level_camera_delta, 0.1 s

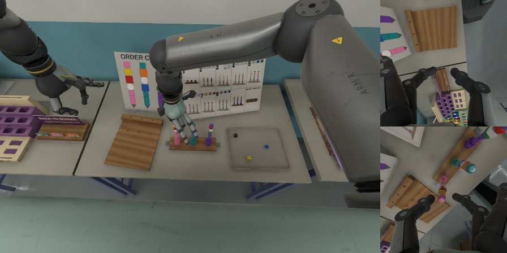R -59 566 360, 0 100 -1, 64 -1 -77, 35, tips 0 -27 144, 23 102 129, 0 25 146, -23 102 129. L -360 427 336, 1 100 0, -33 0 -94, 27, tips 0 23 144, 23 -100 131, 0 -22 146, -23 -102 129. Base. Head 2 59. Camera 760, 0 86 52, 100 0 0

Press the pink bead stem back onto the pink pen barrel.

R500506499500505500501t500501500i500500499m500499500r500500500 L500500500500500500501t500500500i500498498r500500500 B500500500
